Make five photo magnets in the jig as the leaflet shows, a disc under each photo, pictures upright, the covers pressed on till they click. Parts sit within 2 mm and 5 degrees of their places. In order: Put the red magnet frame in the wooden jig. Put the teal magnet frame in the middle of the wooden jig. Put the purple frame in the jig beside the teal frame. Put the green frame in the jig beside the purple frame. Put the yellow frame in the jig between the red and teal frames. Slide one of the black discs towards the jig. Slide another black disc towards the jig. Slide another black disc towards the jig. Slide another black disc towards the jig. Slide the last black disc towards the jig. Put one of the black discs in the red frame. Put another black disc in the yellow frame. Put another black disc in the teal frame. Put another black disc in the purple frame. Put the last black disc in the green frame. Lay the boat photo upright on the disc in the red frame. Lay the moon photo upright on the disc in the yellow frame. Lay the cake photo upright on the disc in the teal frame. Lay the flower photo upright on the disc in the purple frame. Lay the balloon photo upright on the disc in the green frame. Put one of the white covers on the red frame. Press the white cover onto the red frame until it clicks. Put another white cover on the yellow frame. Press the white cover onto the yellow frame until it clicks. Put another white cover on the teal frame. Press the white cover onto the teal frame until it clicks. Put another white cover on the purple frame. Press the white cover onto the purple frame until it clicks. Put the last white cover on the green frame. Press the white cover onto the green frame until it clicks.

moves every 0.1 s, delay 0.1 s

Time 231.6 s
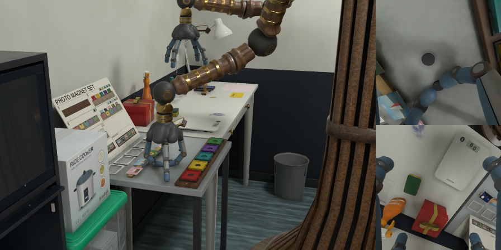C518 R498584760500600500447500415195t500390679i609500679m500609679r391500679e602522765 L480659617500600500600500509014t500517662i642500661m500483663r355500658e571547647

L500499499t500499500m500501499r506500505
Li500500499
Lr503500503
L501497499t500499500i503500498m500501500
L501491499e498497505
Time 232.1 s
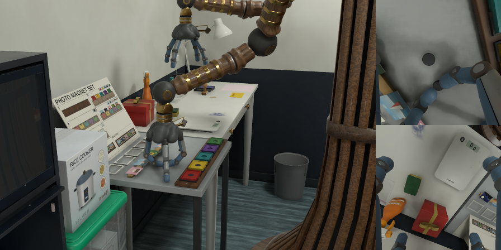C518 R498584760500600500447500415195t500390679i609500679m500609679r391500679e602522765 L480659617500600500600500509014t500517662i637500665m500483662r361500664e571547647

L504483500r499500499e503494509
L509474502e510492512
L521475507500501500500m500502499e521490515
L537484512r501500501e532489517
L547493515
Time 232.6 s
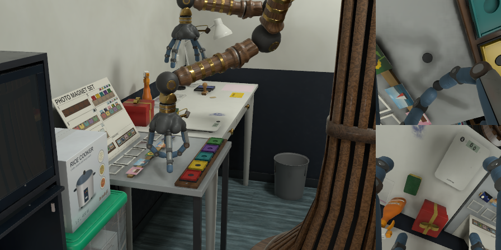C518 R498584760500600500447500415195t500390679i609500679m500609679r391500679e602522765 L486649619499600500600501508013t500516662i639500663m500483662r361500663e581543655

L551498516
L549500516r499500499
L547502515r497500498
L538505512
L524509507
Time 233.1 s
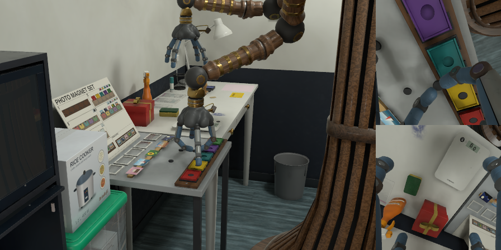C518 R498584760500600500447500415195t500390679i609500679m500609679r391500679e602522764 L512648628499600500600501508013t500516663i639500663m500483662r360500663e603535661

L511510502
L503508500
L500504499
hold
hold
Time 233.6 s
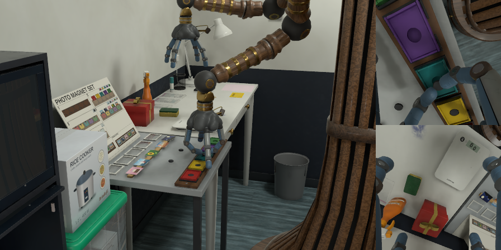C518 R498584760500600500447500415195t500390679i609500679m500609679r391500679e602522764 L516652629500600500600500508013t500516663i639500663m500483662r361500664e604535661

L501502500
L501504501
L501504500
L500503499
hold
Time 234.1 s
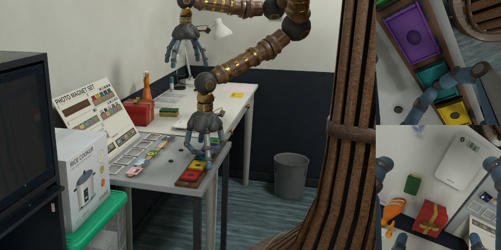C518 R498584760500600500447500415195t500390679i609500679m500609679r391500679e602522764 L517654630500600500600500508013t500516663i639500663m500483662r361500664e604535660

hold
hold
Li501500499m500501500r499500499
L501501499t500500501i501500500m500501500r499500500
Lt500501500m500499500
L500499499t500502500m500498500r499500499
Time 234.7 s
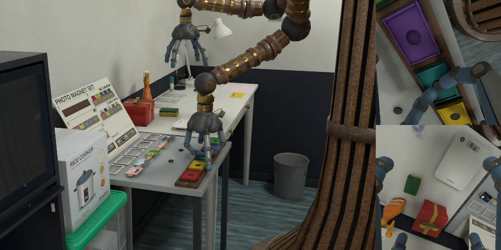C518 R498584760500600500447500415195t500390679i609500679m500609679r391500679e602522765 L517654630500600500600500508013t500516662i639500664m500483663r362500664e604535660

L498492499t500504500m500497500
L494485499t500505500m500496500
L479484498t500505500i503500497m500495500r496500497
L462488498i505500496r494500495
L451494497i505500496
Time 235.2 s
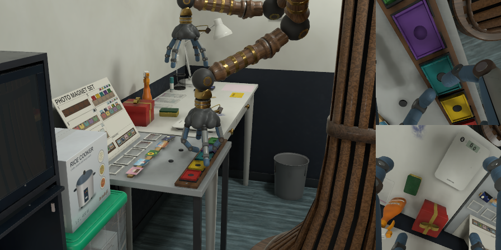C518 R498584760500600500447500415195t500390679i609500679m500609679r391500679e602522765 L510649630500600500600500508024t500522663i641500662m500478662r359500662e598536661

L448499497500499500500i503500497r497500497
L452508497i501500499
L461515498i501500499r497500497
L478518498501500501500i504500496r496500496
L493517499
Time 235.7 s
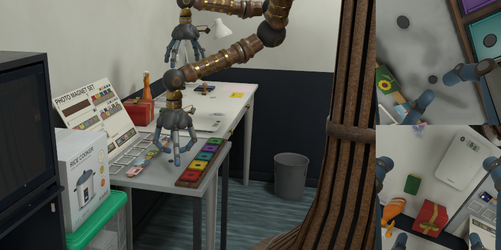C518 R498584760500600500447500415195t500390679i609500679m500609679r391500679e602522765 L486652629501600499600499509027t500523662i643500660m500477663r358500661e577542655

L500511500r495500496
Li503500497
Li503500497r497500497
hold
L500500499
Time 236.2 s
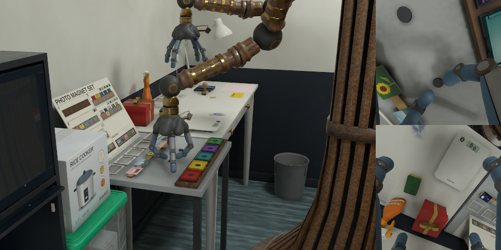C518 R498584760500600500447500415195t500390679i609500679m500609679r391500679e602522765 L485656629500600500600500509027t500523662i642500661m500477663r354500657e577543654

L500504498i503500497
L499507497
L500506498
L500504499i503500497
hold
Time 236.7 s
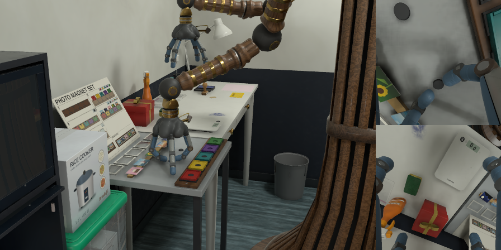C518 R498584760500600500447500415195t500390679i609500679m500609679r391500679e602522765 L485659629500600500600500509027t500523662i641500662m500477663r354500657e576544653

Li503500497
Li503500497
Li503500497
Lt500498500i507500494m500502500
Lt500495500m500505500
hold
L501499499t500495500m500505500
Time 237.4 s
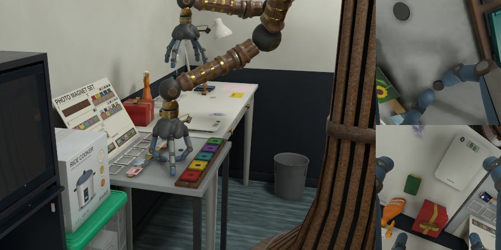C518 R498584760500600500447500415195t500390679i609500679m500609679r391500679e602522765 L485659629500600500600500509020t500520663i644500659m500480663r354500657e576544653

Lt500496500m500505500
Lt500499500i499500501m500502499r503500502
Lt500499499i497500502m500502498r505500505
Li496500503m500502498r506500505
Lt500498499i497500502r506500505
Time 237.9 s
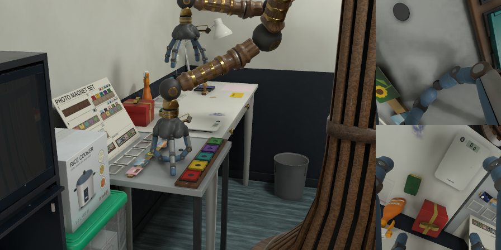C518 R498584760500600500447500415195t500390679i609500679m500609679r391500679e602522765 L485659629500600500600500509013t500517662i643500660m500483662r356500660e576544653

Li495500504m500502500r502500501
Li495500504
Lr496500497
L500499499
L500495499
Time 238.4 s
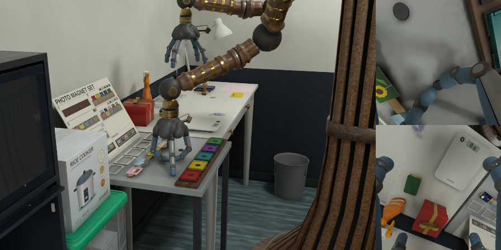C518 R498584760500600500447500415195t500390679i609500679m500609679r391500679e602522765 L485659629500600500600500509013t500516663i638500664m500483663r362500665e576544653

L501489499
L504480501
L509475504
L522479511e520487516
L535486519e530484518
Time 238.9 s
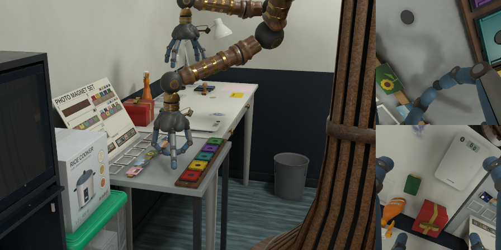C518 R498584760500600500447500415195t500390679i609500679m500609679r391500679e602522765 L487650630500600500600500509013t500516662i637500665m500483663r360500663e583540658

L541493523
L542498523
L543500523
L542501523
L540502522
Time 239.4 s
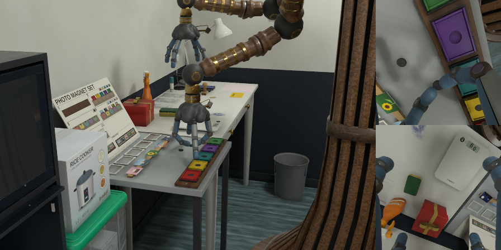C518 R498584760500600500447500415195t500390679i609500679m500609679r391500679e602522765 L510648643499600500600501509013t500516662i637500665m500483663r359500663e604531665

L535503519
L524506513
L513509506
L504508501
L501505499
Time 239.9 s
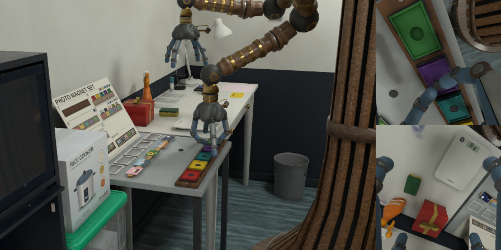C518 R498584760500600500447500415195t500390679i609500679m500609679r391500679e602522764 L523651651500600500600500509013t500516662i637500665m500483663r359500663e612528665

hold
L501500499t500499500m500503498
L501500499
hold
hold
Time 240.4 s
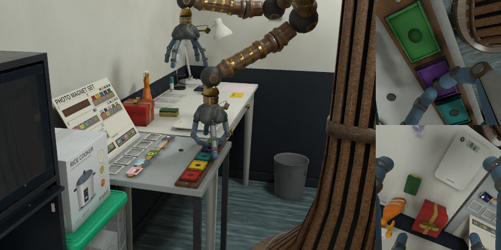C518 R498584760500600500447500415195t500390679i609500679m500609679r391500679e602522764 L523652651500600500600500509013t500516663i637500665m500484663r359500663e612528665

L499502498
L499505498
L500505499
L501503499
hold
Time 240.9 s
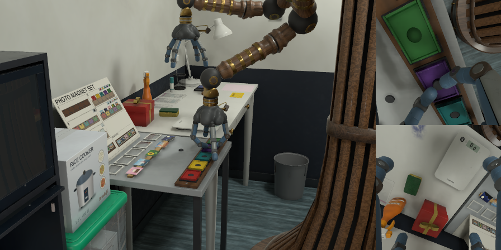C518 R498584760500600500447500415195t500390679i609500679m500609679r391500679e602522764 L523654651500600500600500509013t500516663i637500665m500484663r360500663e611529664

hold
L500501499t500499499m500501499
L500501499
Lt500501500m500499500
L500499499t500502500m500498500
L499493499t500503500m500497500
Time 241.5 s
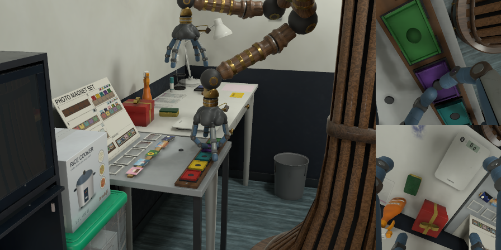C518 R498584760500600500447500415195t500390679i609500679m500609679r391500679e602522764 L523654651500600500600500509014t500517663i637500665m500483663r359500663e611529664

L495486500t500504500i501500499m500496500
L481484504t500506500i505500496m500494500r497500497
L465487507i507500495r496500496
L455493510i506500495r495500496
L451499511i504500497
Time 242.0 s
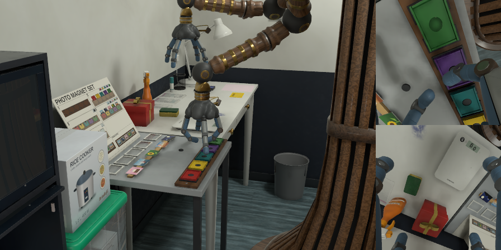C518 R498584760500600500447500415195t500390679i609500679m500609679r391500679e602522764 L509648655500600500600500509028t500524663i644500660m500477663r360500662e601529667

L455508509
L465516507r496500496e460508496
L481519504
L494516501r496500497
L500509499r495500496
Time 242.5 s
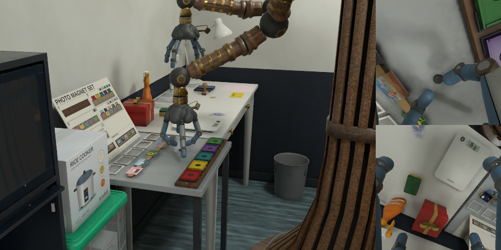C518 R498584760500600500447500415195t500390679i609500679m500609679r391500679e602522765 L494656658501600499600499509028t500524663i646500658m500476663r357500660e584533665

L501503499r497500497
hold
Lr499500499
hold
L501503498
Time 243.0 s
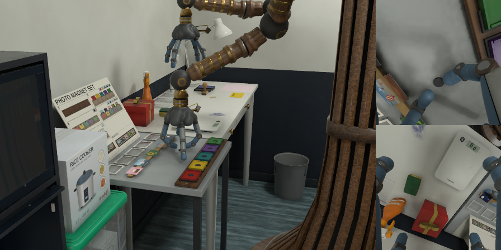C518 R498584760500600500447500415195t500390679i609500679m500609679r391500679e602522765 L494657658500600500600500509028t500524663i646500658m500476663r356500659e584534664

L501507498
L501507499r498500498
L501504499
hold
L500500499
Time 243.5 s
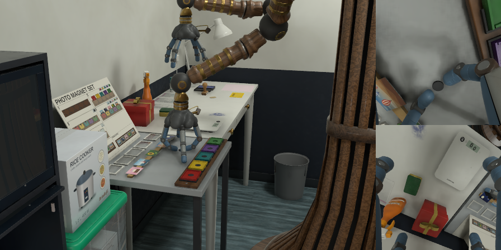C518 R498584760500600500447500415195t500390679i609500679m500609679r391500679e602522765 L494659658500600500600500509028t500524663i646500658m500476663r356500659e583535663

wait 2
Lt500497500m500502500r498500498
Lt500495500m500505500
Lt500495500
Lt500495500m500505500
Lt500495500m500505500
Lt500499499m500501499r498500498
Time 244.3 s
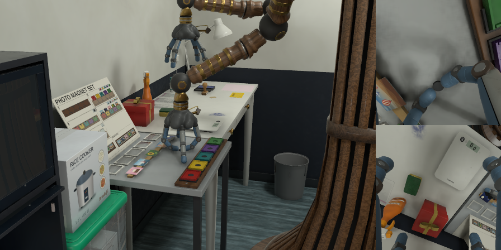C518 R498584760500600500447500415195t500390679i609500679m500609679r391500679e602522765 L494659658500600500600500509016t500517663i646500658m500482663r357500660e583535663

Lt500500499i498500502m500502499r500500499
Lt500499499i497500503m500503498r501500501
Li496500503m500502499
Lr499500499
L501498499i498500502
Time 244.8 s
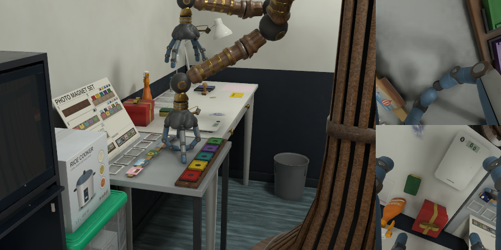C518 R498584760500600500447500415195t500390679i609500679m500609679r391500679e602522765 L494659658500600500600500509014t500517662i642500661m500483662r359500662e583535663

L501494499i496500503
L501487499r502500501
L506478501i498500501r503500502
L514473504i499500501m500501500r504500503
L528479510
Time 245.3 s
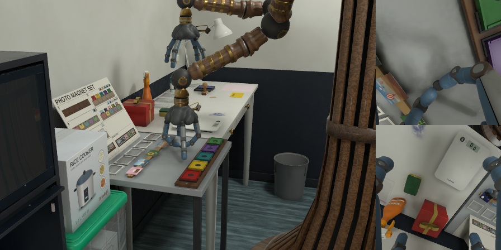C518 R498584760500600500447500415195t500390679i609500679m500609679r391500679e602522765 L496652659500600500600500509013t500516662i638500664m500483662r361500663e589531666

L541488516500500500500e535484510
L548495519
L549499519
L547501518
L542503516
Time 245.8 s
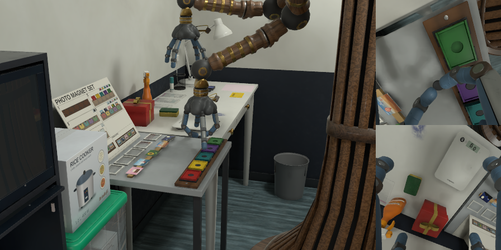C518 R498584760500600500447500415195t500390679i609500679m500609679r391500679e602522765 L519648668499600501600501509013t500516662i637500665m500483663r363500665e611523669

L529507511
L516509506m500502499
L506508501
L502506499
hold
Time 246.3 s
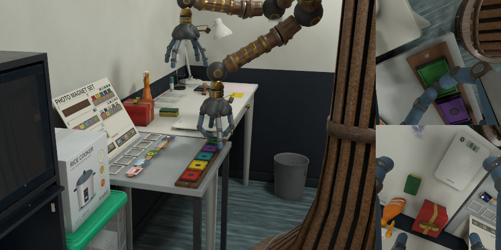C518 R498584760500600500447500415195t500390679i609500679m500609679r391500679e602522764 L530652673500600500600500509013t500516662i637500665m500483663r363500665e616523668

hold
hold
hold
L500502499
L500505499
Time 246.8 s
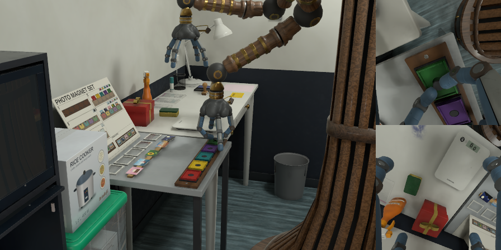C518 R498584760500600500447500415195t500390679i609500679m500609679r391500679e602522764 L530652673500600500600500509013t500516662i637500665m500483663r363500665e616523668

L500505499
hold
L500500498
hold
hold
hold
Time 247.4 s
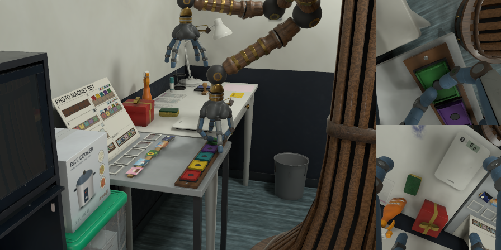C518 R498584760500600500447500415195t500390679i609500679m500609679r391500679e602522764 L530654673500600500600500509013t500516662i637500665m500483663r363500665e615524667

L501500499m500501500
L501501499t500499500m500501500
Lt500501500m500499500
L500499498t500502500m500498500
L499492498500501500500t500503500m500497500
L496485496500503500500t500504500m500496500
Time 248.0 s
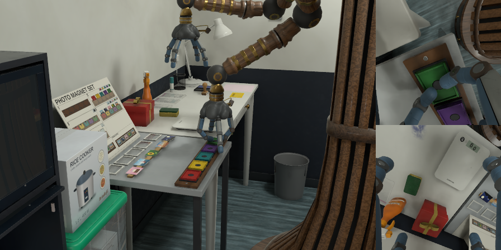C518 R498584760500600500447500415195t500390679i609500679m500609679r391500679e602522764 L530654673500600500600500509015t500518662i637500665m500482663r363500665e616523667

L484484488500504500500t500509500i504500497m500491500r496500497
L471487478500505500500t500513500i506500495m500487500r493500495
L462493472500505500500t500512501i507500494m500487501r493500494e470514498
L458498469500505500500r495500496e465517496
L457500469501506500500r497500497e463520492
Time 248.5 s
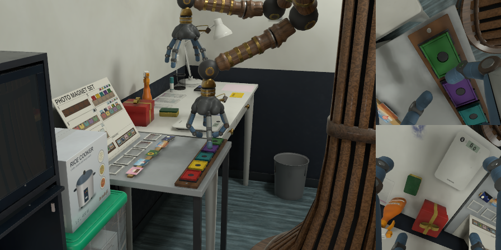C518 R498584760500600500447500415195t500390679i609500679m500609679r391500679e602522764 L516648663500600500600500501044t500532663i643500660m500468663r357500660e606528666

L457500469501506500500i502500498r498500498e463520490
L458499469500506500500
L458499469500507501500r496500496
L458499468500507501500r495500496
L458500469501506500500
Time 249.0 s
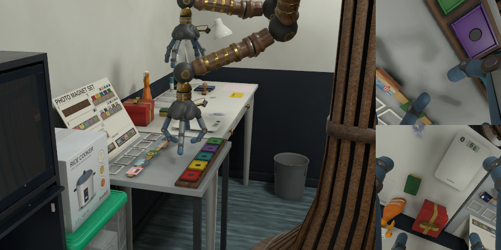C518 R498584760500600500447500415195t500390679i609500679m500609679r391500679e602522765 L492648647500600500599500488048t500534663i646500658m500466664r358500661e586539659

L458500469501506500500
L458500469501506501500r499500499e458510484
L458499469501506501500e457507484
L458500469500506501500e457506482
L462505472500505501500e459505480
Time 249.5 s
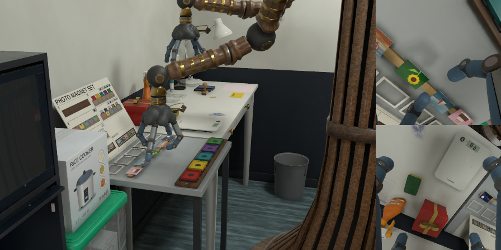C518 R498584760500600500447500415195t500390679i609500679m500609679r391500679e602522765 L469648630501600500597499476048t500534663i646500658m500466664r354500657e563544650

L468511476501504501500e464503480
L481515486501504502500e476503484
L493516494500504502500
L500509499
hold
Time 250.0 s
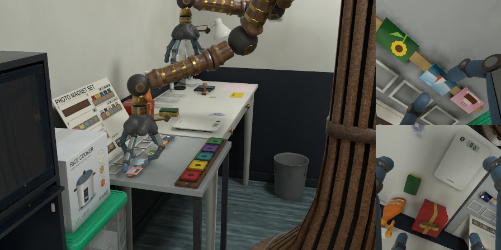C518 R498584759500600500447500415195t500390679i609500679m500609679r391500679e602522765 L457655621501600500595499468048t500534663i646500658m500466664r354500657e553546642

L501499501
hold
hold
L501504499
L501507498
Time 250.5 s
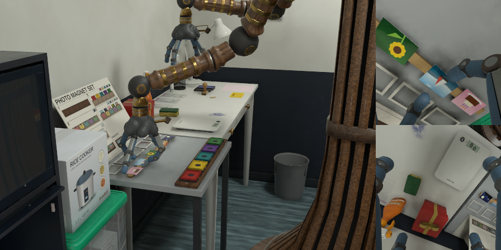C518 R498584760500600500447500415195t500390679i609500679m500609679r391500679e602522765 L458655622500600500595500468048t500534663i646500658m500466664r354500657e553546642

L500506498
L500504498
hold
hold
hold
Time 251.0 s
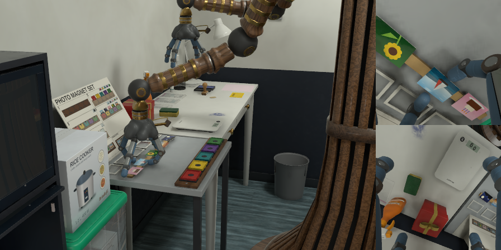C518 R498584760500600500447500415195t500390679i609500679m500609679r391500679e602522765 L457658621500600500595500468048t500534663i646500658m500466664r354500657e552547641

hold
hold
L501499500
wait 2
L501499499
hold
Lt500498499m500503499
Lt500496499m500505499
Lt500496500
